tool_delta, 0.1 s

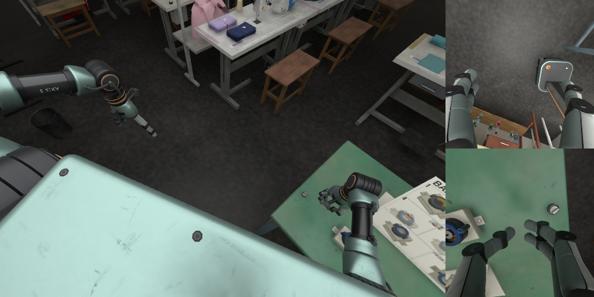R 440 797 187, 1 100 0, -44 1 90, 13, tips 0 -16 145, 12 15 147, -12 14 147. L -327 579 424, 0 100 0, 92 0 -39, 126, tips 0 75 145, 12 -74 147, -12 -74 147. Base. Camera 1689, 0 87 50, 100 0 0

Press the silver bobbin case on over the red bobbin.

R505539501500500553501t500500500i500500500m500500500 L500500500 B500500500
